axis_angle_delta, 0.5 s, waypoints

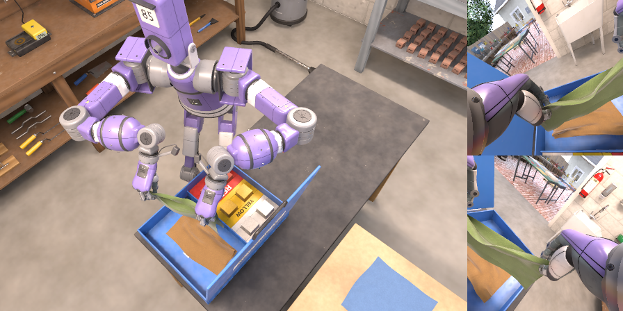R 499 -11 238, 0 0 -100, 98 -21 0, 0, tips 16 40 123, 24 55 124, 6 55 124, -10 43 56. L 542 195 238, 0 0 -100, -98 20 0, 1, tips 17 -40 122, 23 -56 124, 6 -55 124, -10 -43 56. Base. Camera 967 437 1300, -53 -17 -83, -22 97 -6

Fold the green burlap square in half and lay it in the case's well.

right position: 3.6 0.3 -0.2; rotation: 0.00 0.00 -1.00 7.2; thumb: 0.0 0.7 -0.2; index: -0.2 -0.4 -0.1; middle: 0.0 -0.4 -0.2; ring: 0.0 0.0 0.0
left position: 6.1 -0.5 -0.2; rotation: 0.00 0.00 -1.00 7.2; gripper: 0.0; thumb: 0.0 -0.6 -0.2; index: -0.1 0.2 -0.1; middle: 0.0 0.2 -0.1; ring: 0.0 0.0 0.0
base: 0.0 0.0 0.0
